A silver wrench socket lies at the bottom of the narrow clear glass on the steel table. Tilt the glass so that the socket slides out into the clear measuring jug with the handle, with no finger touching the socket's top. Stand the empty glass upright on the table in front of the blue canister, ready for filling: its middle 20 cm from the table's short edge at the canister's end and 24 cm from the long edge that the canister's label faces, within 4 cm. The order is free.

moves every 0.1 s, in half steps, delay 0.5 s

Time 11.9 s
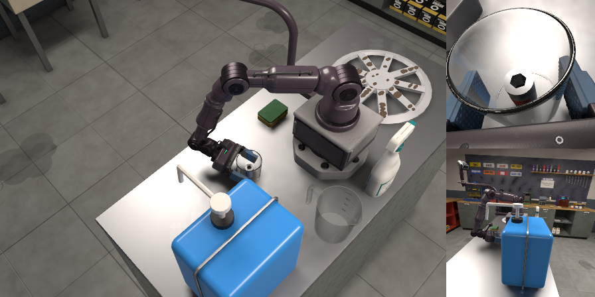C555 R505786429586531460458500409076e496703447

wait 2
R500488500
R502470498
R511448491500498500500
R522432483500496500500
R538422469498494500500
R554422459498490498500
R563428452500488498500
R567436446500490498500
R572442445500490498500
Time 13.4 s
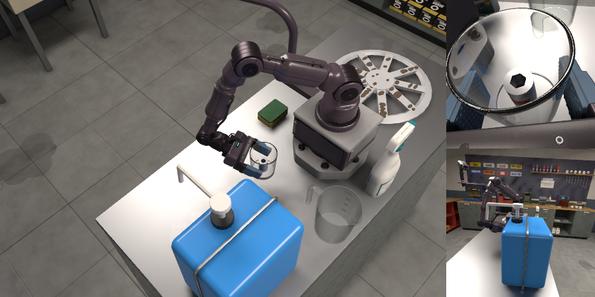C555 R515765421588531465463500407076e505680441

R529470476500498498500
R514484488500498498500
hold
hold
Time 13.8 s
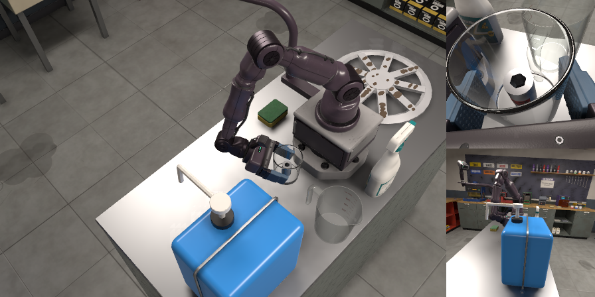C555 R533751407591531473471500404076e516667435

hold
R502502500506502503500
R506502501513504506500
R510502503521504509500
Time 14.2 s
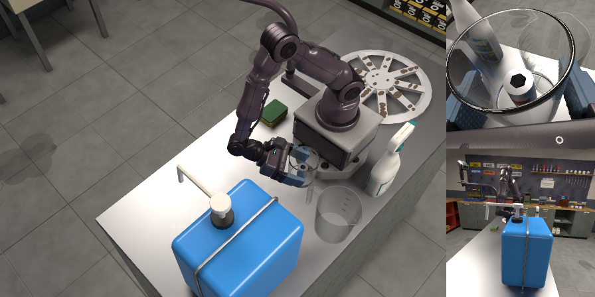C555 R541745401592531475474500403076e522662433

R512504504527506510500
R512502504531506512500
R510498503534506515500
R508496503534508515500
R508496503533508512500
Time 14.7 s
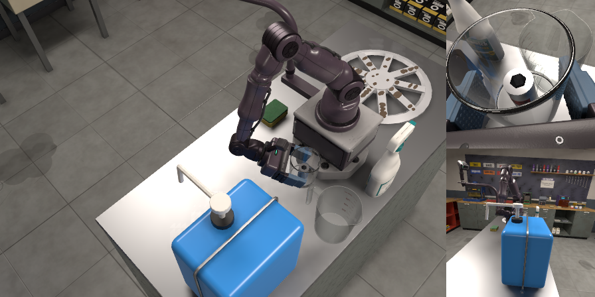C555 R541745401591534476473504404076e523661433

R507496505533506512500
R509498505533506512500
R511500506532508514500
R514500504534508515500
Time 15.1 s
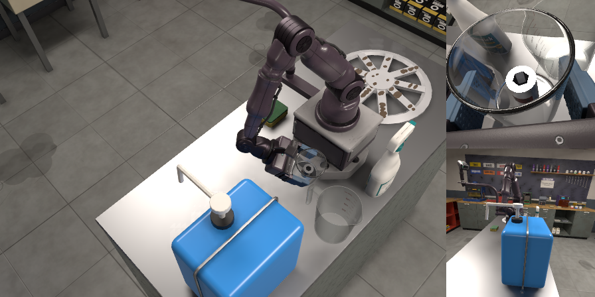C555 R544746402587545480468521408076e530656432

R515502506535508513500
R515502506533508512500
R517504506533506512500
R521506507535506513500
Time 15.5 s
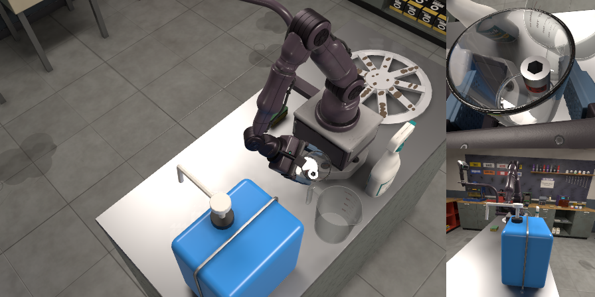C555 R545745403580558489460540417076e538652432

R523508507534508515500
R524508505532508514500
R524508505533508512500
R524506503533508512500
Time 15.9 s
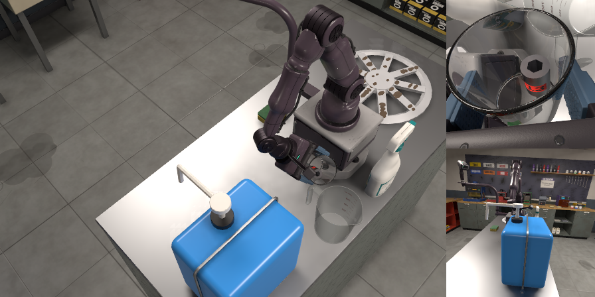C555 R549746404573569502449556435076e544649431

R520504501533506512500
R518502500533506512500
R514498498529506512500
R508494497523506509500
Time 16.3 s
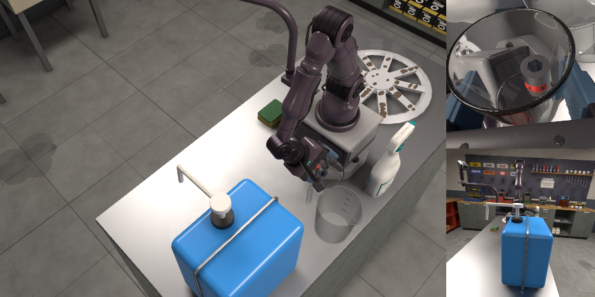C555 R554748406566574517439565454076e548649429

R504492497519506507500
R504494497515504506500
R504494497513502506500
R502494496512502504500
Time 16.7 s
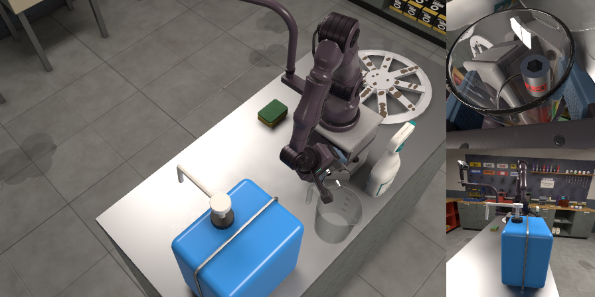C555 R559749406560573532431568474076e551650424

R501494496508502503500
R500494498508502503500
R500494498508502503500
R502496496508502501500
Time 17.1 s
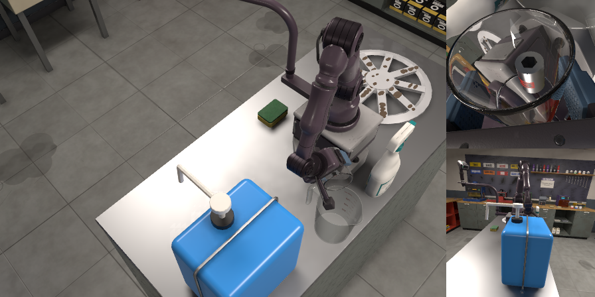C555 R560748406557571541426566487076e553650422

R502496496508500501500
R500496498506500503500
R500496498506502503500
R502496498508502503500
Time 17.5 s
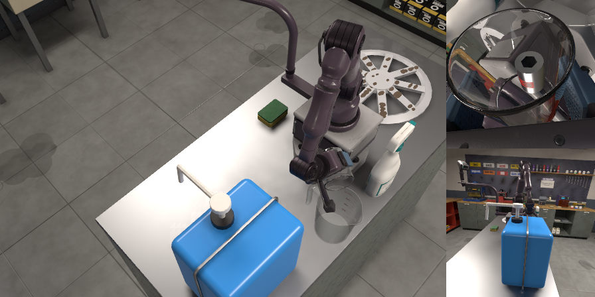C555 R561747405555570546424565493076e553651420

R502496498508502503500
R501496496508502503500
R501496496508502503500
R502496496506502503500
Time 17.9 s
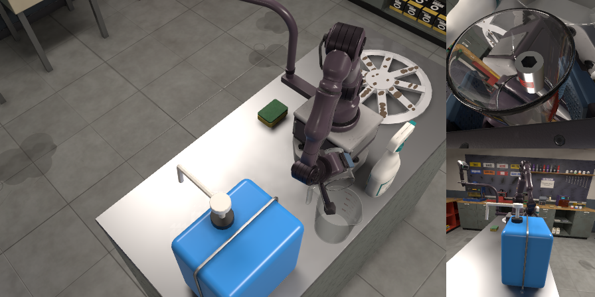C555 R561746404554568549423563497076e553651419

R502496498506500501500
R500496498506500501500
R500498498
R500498498502500500500
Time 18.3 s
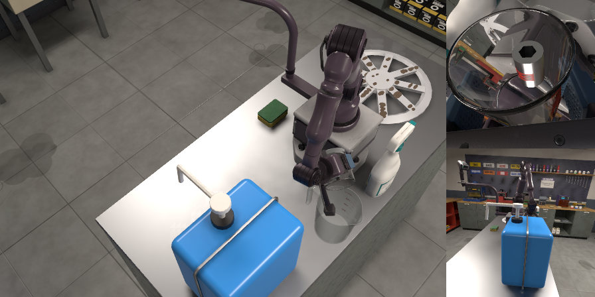C555 R561746404553567551421562501076e554652418

hold
hold
hold
R492500503494502501500
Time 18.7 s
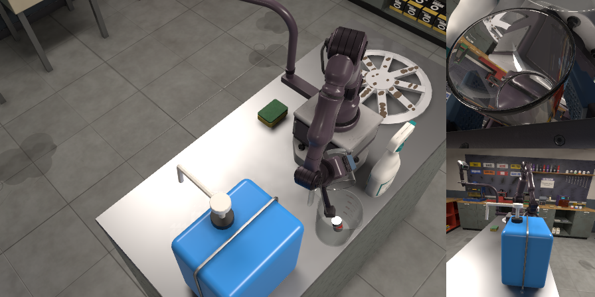C555 R562745403553565554420560505076e554652417

R481500506486504502500
R469500508475504503500
R458500513469506504500
R452498516465506504500
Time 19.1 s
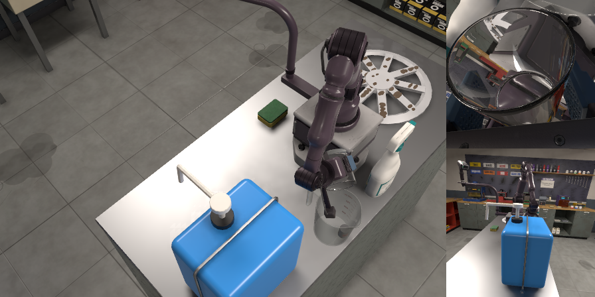C555 R562745403553565555420560505076e554652417

R450496516463506503500
R445498517463506503500
R443498519463506503500
R443498519463506505500
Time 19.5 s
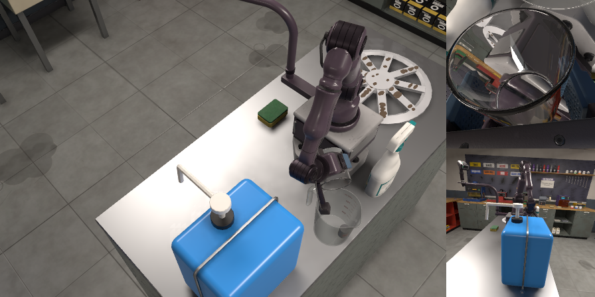C555 R558745404553571546420559500076e554650421

R443500519465506506500
R439502516465506504500
R438504514463506503500
R436508510463506503500
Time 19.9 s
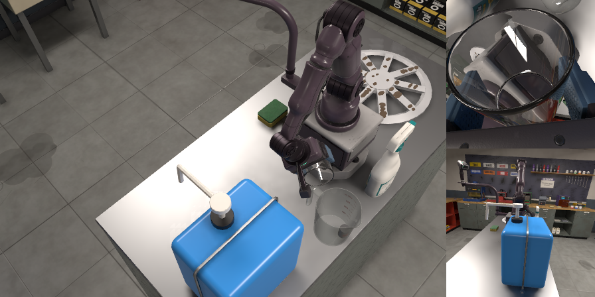C555 R547745408553582522418556488076e553646431

R434510508463506503500
R433514505463506503500
R430516499463506505500
R428518493463506505500
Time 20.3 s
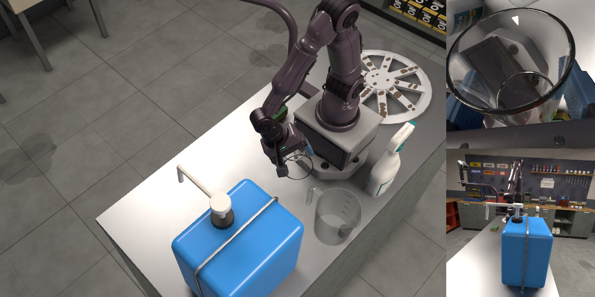C555 R534745412550586496415548478076e551645437

R427522488463506503500
R424526482463506503500
R420530476463506505500
R420534467463506505500
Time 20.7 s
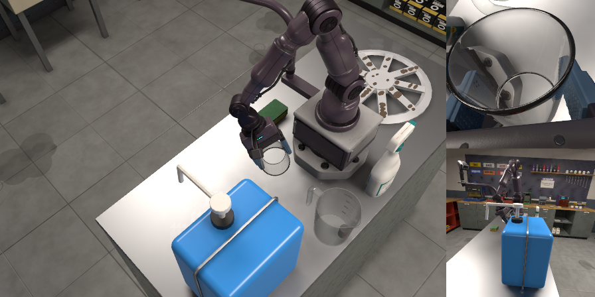C555 R519748414547582469413539470076e542648438

R418536461463506503500
R417540455463508503500
R418544449463508503500
R420546445463506503500
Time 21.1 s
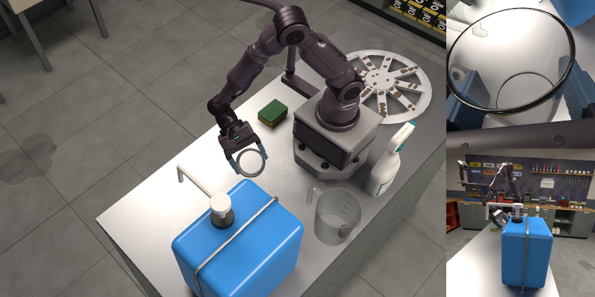C555 R505752412544573448411528465076e526657439

R425548444467506504500
R433550445473506503500
R442552448480504501500
R457548458
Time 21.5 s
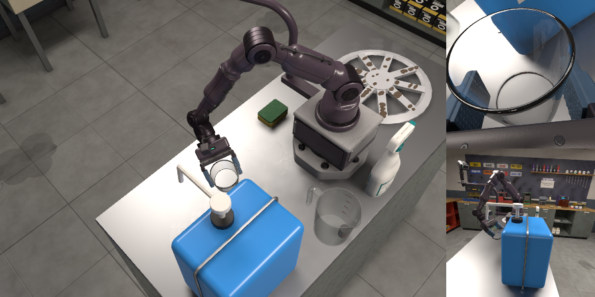C555 R485761403538554425408513463076e509673442

R474542468
R487534478
R494530487500500500500
R497522494
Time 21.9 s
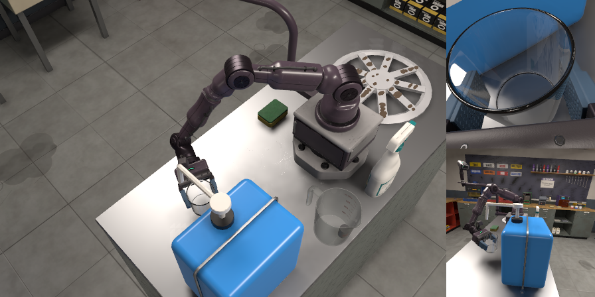C555 R468772392533535412406502465076e498696443

R501516496
hold
R502502500
hold
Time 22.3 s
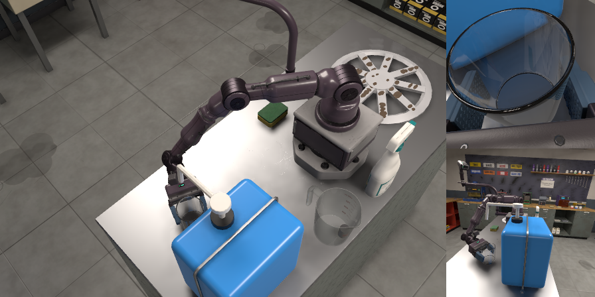C555 R461782385533531411406500466076e495712441

R500500500
R500500500500500500519
hold
hold
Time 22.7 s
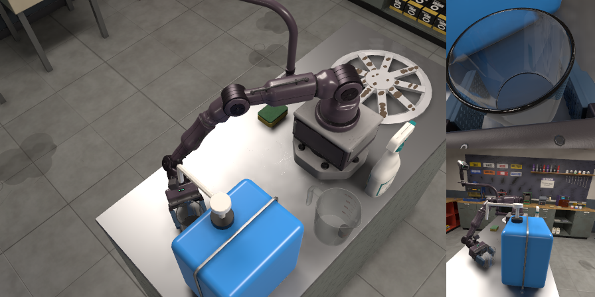C555 R461786384532531411406500466076e495716440

hold
hold
R497500510
R493496521
R487490537
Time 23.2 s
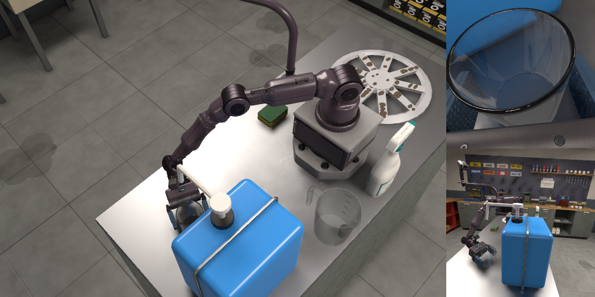C555 R461786384532531411406500466094e495716440

R479482552
R476472561
R475462565
R478454560
R483454550
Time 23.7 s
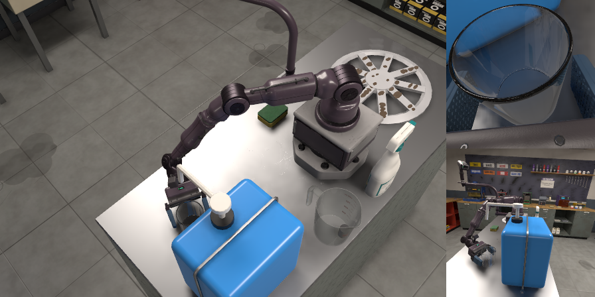C555 R460785386532531411406500466094e495716441

R487464535
R493476521
R497486510
hold
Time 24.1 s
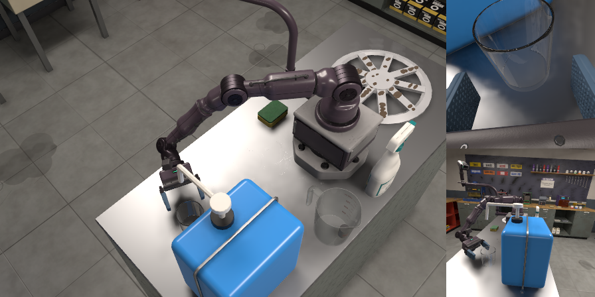C555 R455779399532531411406500466094e494713448

hold
hold
hold
hold
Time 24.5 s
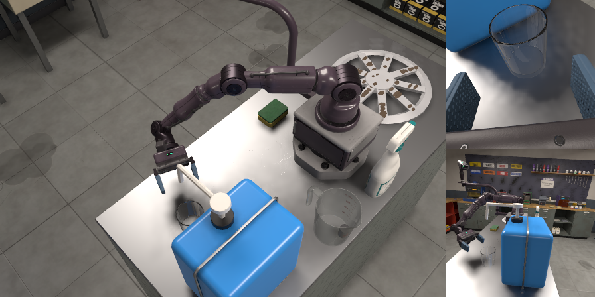C555 R452771408532531411406500466094e495708452

hold
hold
hold
hold
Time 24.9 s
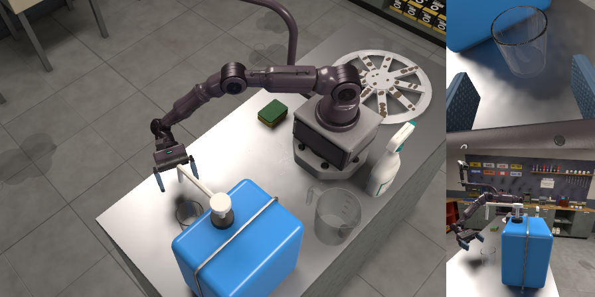C555 R452771408532531411406500466094e495708452

hold
hold
hold
hold
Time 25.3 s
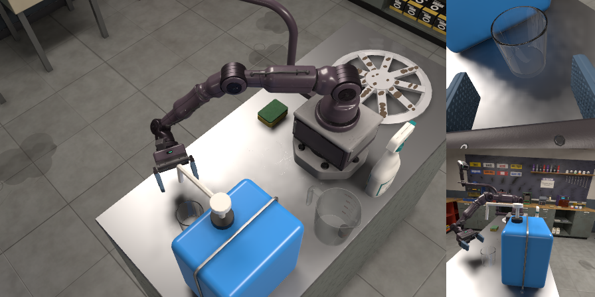C555 R452771408532531411406500466094e495708452

done
